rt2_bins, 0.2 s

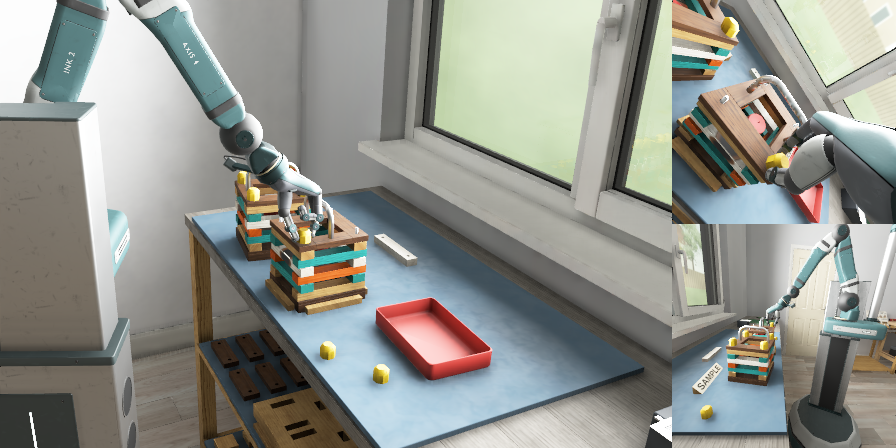R 172 -425 175, -16 -10 -98, 48 -88 1, 10, tips 17 29 124, 17 63 125, 6 43 69. Base. Camera -1079 -396 714, 92 -7 -38, -6 -100 3

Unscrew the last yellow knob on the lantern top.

0 128 128 128 127 129 129 223 127 118 131 127 138 131 128 128 128 128 128 128
